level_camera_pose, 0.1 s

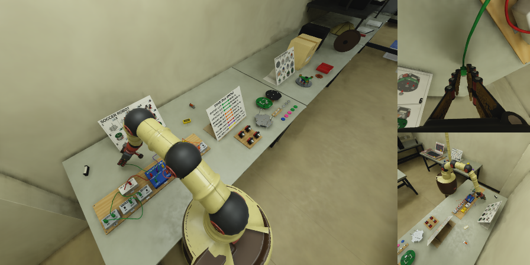R -544 1009 497, -59 80 -11, -6 -17 -98, 15. Base. Camera 1075, 0 80 61, 100 -1 0
R364752374441580489494483402015 B500500500

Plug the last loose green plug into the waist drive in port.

R364749374442581490494484402000
